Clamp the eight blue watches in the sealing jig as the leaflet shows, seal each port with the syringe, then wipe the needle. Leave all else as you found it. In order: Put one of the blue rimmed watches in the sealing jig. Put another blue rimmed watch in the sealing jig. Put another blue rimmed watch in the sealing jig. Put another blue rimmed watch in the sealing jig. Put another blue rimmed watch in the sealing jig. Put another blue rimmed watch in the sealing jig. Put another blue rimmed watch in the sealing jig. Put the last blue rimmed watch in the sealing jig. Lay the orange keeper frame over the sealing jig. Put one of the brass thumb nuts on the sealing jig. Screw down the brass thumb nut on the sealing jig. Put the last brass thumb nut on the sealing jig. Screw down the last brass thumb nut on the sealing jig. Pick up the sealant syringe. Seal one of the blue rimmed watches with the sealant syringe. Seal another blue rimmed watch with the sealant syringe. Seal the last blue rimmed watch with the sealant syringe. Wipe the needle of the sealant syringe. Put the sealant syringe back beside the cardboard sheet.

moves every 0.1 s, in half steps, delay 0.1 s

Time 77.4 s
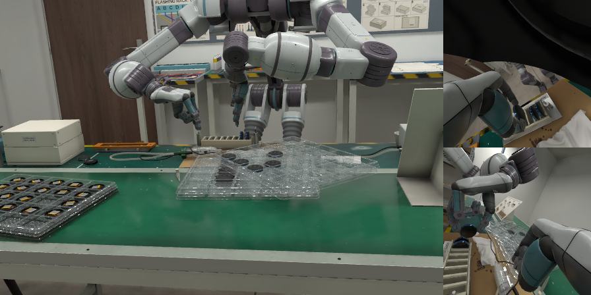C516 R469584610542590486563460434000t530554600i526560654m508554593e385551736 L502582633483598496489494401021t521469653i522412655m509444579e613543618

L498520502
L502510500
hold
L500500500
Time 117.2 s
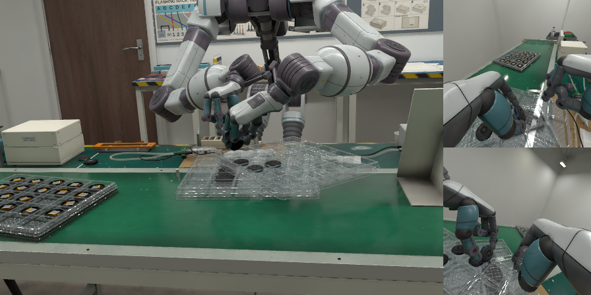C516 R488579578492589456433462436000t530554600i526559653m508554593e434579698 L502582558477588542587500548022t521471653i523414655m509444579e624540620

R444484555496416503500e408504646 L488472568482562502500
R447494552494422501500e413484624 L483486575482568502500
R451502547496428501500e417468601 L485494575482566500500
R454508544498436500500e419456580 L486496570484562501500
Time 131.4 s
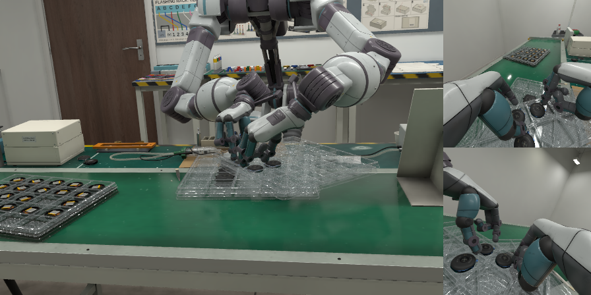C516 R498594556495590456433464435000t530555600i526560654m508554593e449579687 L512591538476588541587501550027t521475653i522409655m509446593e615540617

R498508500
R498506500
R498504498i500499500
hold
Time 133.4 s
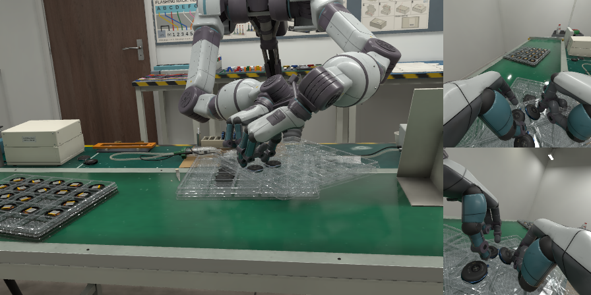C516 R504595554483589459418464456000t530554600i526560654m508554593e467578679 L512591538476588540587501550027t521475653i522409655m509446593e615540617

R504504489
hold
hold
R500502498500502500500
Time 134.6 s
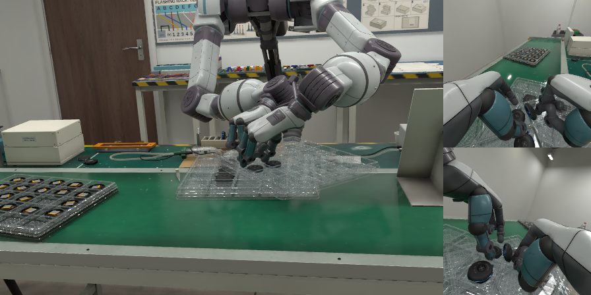C516 R506595553482589459418464456000t530554600i526559653m508554593e469578678 L512591538476588541587501550027t521475653i522409655m509446593e615540617

hold
Ri500501500
hold
Ri500499500
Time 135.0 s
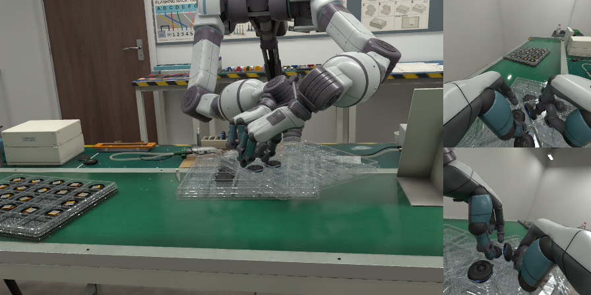C516 R506595553482589459418464456000t530554600i526560654m508554593e469578678 L512591538476588541587501550027t521475653i522409655m509446593e615540617

Ri499501500
R502500500i499500500 Li499498500
hold
R504502501i500501500
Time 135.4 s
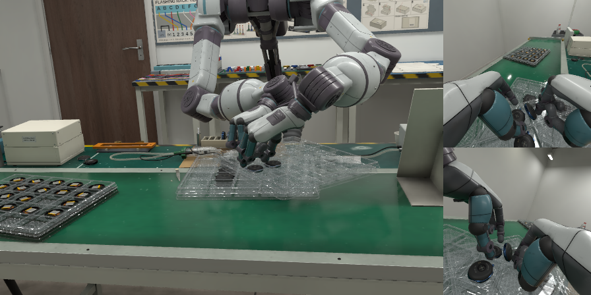C516 R506595553482589459418464456000t530555600i526560654m508554593e469578678 L512591538476588541587501550027t521475653i522409655m509446593e615540617

R504502501i500499500
hold
hold
hold
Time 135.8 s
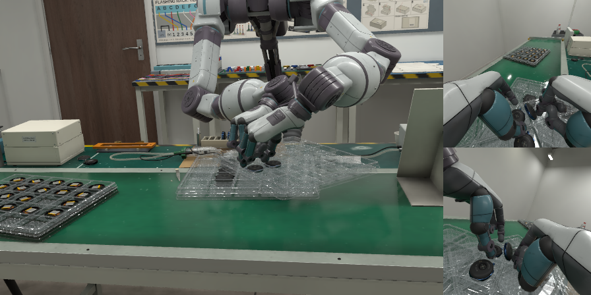C516 R507595553482589459418464456000t530554600i526560654m508554593e470578678 L512592538476588541587501550027t521475653i522409654m509446593e615540617

Ri500499500 L500504500
L500500500
L500494502500498498500i499498501
L501486504t500503500i498496500
L500482512496496503500i499499500
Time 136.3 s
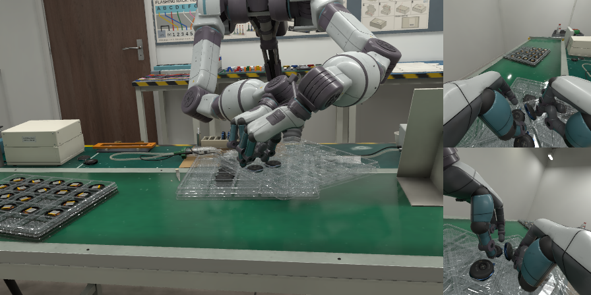C516 R507595553482589459418464456000t530554600i526560654m508554593e470578678 L512591538476588540586500550028t521475653i522407655m509446593e616540617

L498484521495496505500t500502500i500501499
L497494525495496503500t500501500i500501500
L494498522496496503500
L492508518e514502507
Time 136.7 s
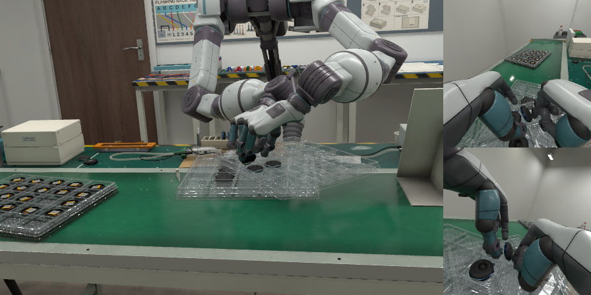C516 R507595553482589459418464456000t530554600i526560654m508554593e470578678 L512588541474589537585503553030t521477653i522407655m509446593e622541619

L491516514t500499500i500502500e505502503
L493514508i500501500
L495514507
hold
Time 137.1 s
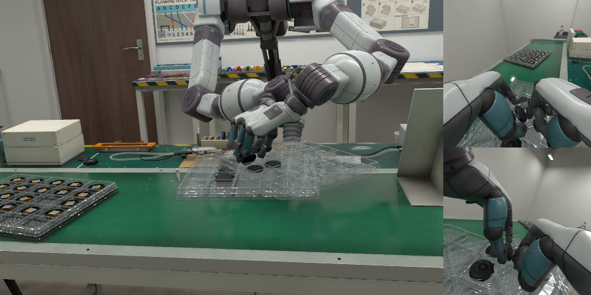C516 R507595553482589459418464456000t530554600i526560654m508554593e470578678 L510591544473589536584504554030t521477653i522407655m509446593e623541620

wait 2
L500502500
L500500500t500499501i500503500
Lt501496500i501506500
Lt501495500i501506500
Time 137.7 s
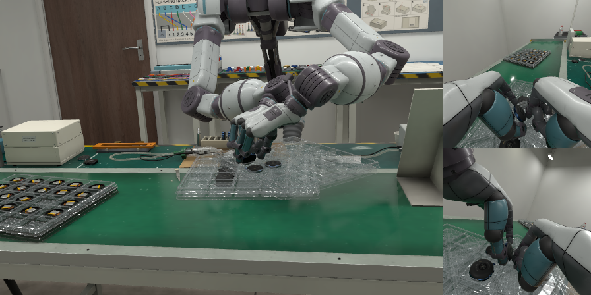C516 R507595553482589459418464456000t530554600i526560654m508554593e470578678 L510591545473589536584504553029t521476653i522408655m509446593e623542620

Lt501495500i501506500
Lt500496500i500501500
Lt500499499i500504499
Lt500494498i501508498m500500498
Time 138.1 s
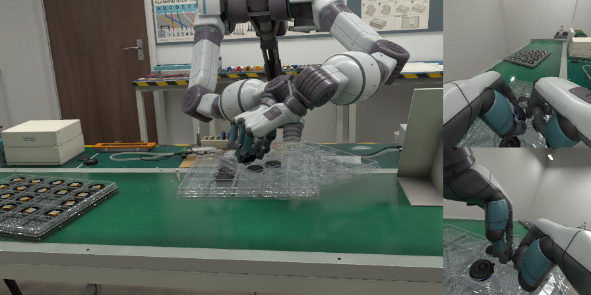C516 R507595553482589459418464456000t530554600i526560654m508554593e470578678 L510591545473589536584504554023t521472654i522412655m509446593e623542621

Lt501490498i502513497m500501496
Lt501489498
Lm500500496
Lt501489498m500500496
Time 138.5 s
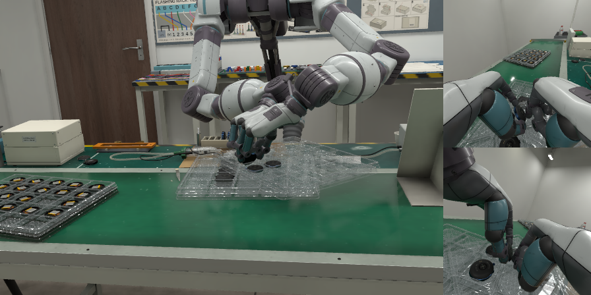C516 R507595553482589459418464456000t530554600i526560654m508554593e470578678 L510591545473589536584504554021t522472653i523414654m509447589e624542621

Lm500500496
Lm500500496
R500500502
R499498504 Lm500500496
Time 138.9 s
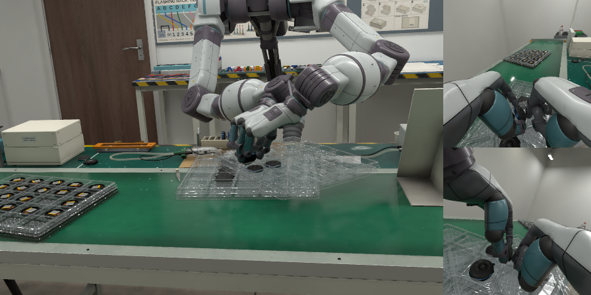C516 R507595553482589459418464456000t530554600i526560654m508554593e470578678 L510591545473589536584504554021t522472653i523414654m509446584e624542621

R495494507
R491480514 L502498500m500499497
R488466521500498500500e474498503 L502494498
R481446528500494500500e458496507 L504486497
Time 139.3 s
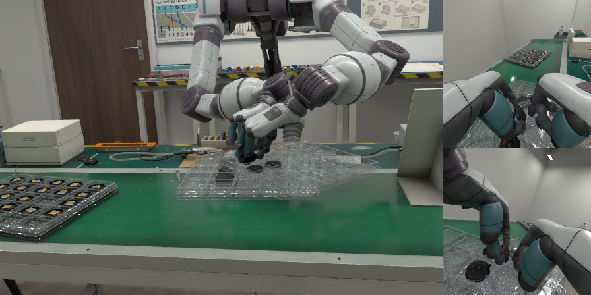C516 R506593555483589459418464456000t530554600i526560654m508554593e469578679 L510591545473589536584504554022t522472653i523414654m509446580e624542621

R470432535500486502500e442498514 L505476495m500499498
R455438548500466502500e397506544 L507460494500502500500
R437456562500444502500e353510581 L506446499498506500500
R421472574500426502500e349526629 L496444521494522499500
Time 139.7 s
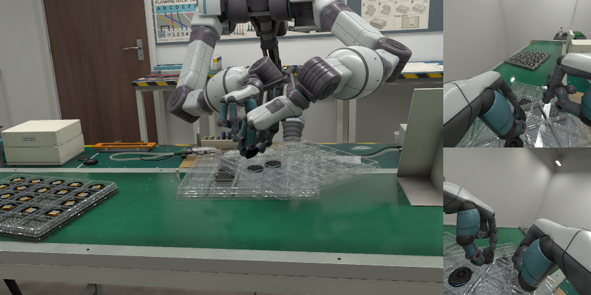C516 R499581563489589456427463443000t530554600i526560654m508554593e455578683 L512585543473589536585504553022t522472653i523414654m509444578e624540620

R416476579498416502500e369534658 L485452548489540498500
R421484580496416503500e388526660 L478470572485556497500
R425488573496420503500e397504642 L473486587483566497500
R430498566496428501500e402482620 L471494588483568497500
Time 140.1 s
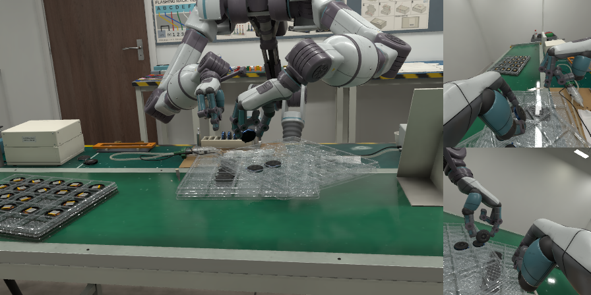C516 R484576579511589456471461413000t530554600i526560654m508554593e428583711 L509576554485593534597507525022t522472653i523414654m509444578e624536618

R433506563498436498500e409468603 L472496581485562497500
R437514560498440498500e408452587 L473494577485558497500
R441516559498442500500e396424569 L475496575487556497500
R442516555500446500500e395408554 L478498570487552497500
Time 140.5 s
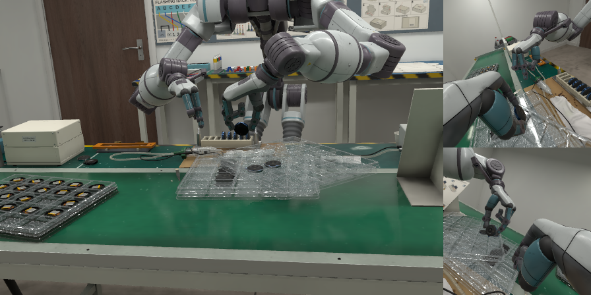C516 R472578592528589464513459409000t530554600i526560654m508554593e409578732 L504575571499597525598506480022t522472653i523414654m509444578e618536616

R441516551500450500500e421426543 L479496566487548499500
R443518551502450498500e460464535 L480498570489550498500
R442520555502446500500e487490525 L474502589488560500500
R440518557500444500500e492492512 L467502609485574505500
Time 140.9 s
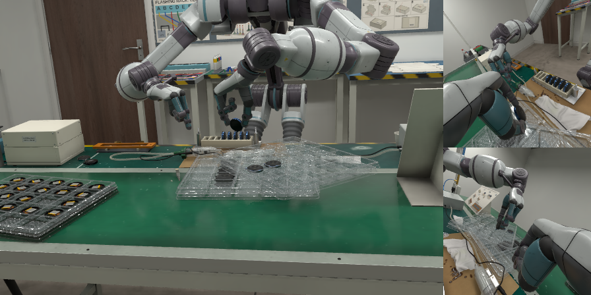C516 R461581604538589476544460420000t530554600i526560654m508554593e394564742 L501575585508599514585501447022t522472653i523414654m509444578e613536614

R454514544500456498500e493492504 L464510624484580511500
R474508524500476498500 L465514628487580515500
R493502506502490500500 L468516629491578516500
R498502500 L470516629491578516500e452522504
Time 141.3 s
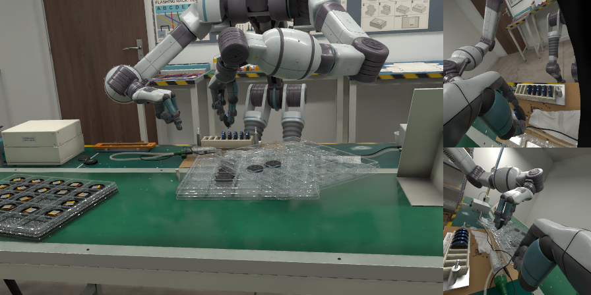C516 R453584613543589484563458434000t530554600i526560654m508554593e392563745 L493576609502600499544498410022t522472653i523414654m509444578e606538614

L468518623491576516500e449518502
L470520612493570516500
L477530586496554511500
L485534556497534507500
